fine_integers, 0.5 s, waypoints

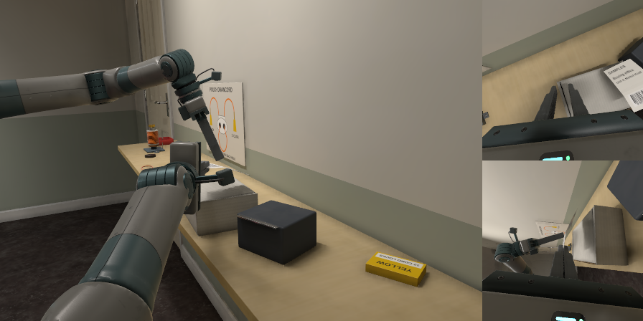R 618 -54 153, 52 85 -10, -10 -6 -99, 0. L 720 119 140, 35 -9 -93, -26 -97 -1, 30. Base. Camera 370 -809 336, 40 89 -21, 91 -42 -4
61816,-5425,15259,-16092,5001,-3778,14,71968,11861,14034,30221,-3947,5646,2994,0,0,0

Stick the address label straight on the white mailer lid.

61296,2159,14375,-15285,6204,-4537,0,71985,11968,13989,30222,-3946,5645,2994,3,2,-4
